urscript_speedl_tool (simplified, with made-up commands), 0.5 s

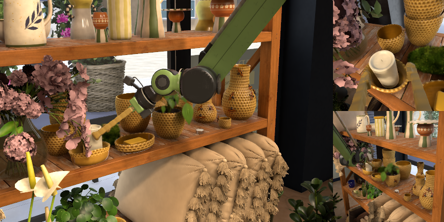R -200 359 1170, -78 61 15, 21 3 98, 75. Camera 450, 0 25 97, 100 1 0

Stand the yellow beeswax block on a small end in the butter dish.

speedl(in_tool([-0.080, 0.112, -0.104, -0.47, -0.29, 0.45]), a=5)
rq_move(43)
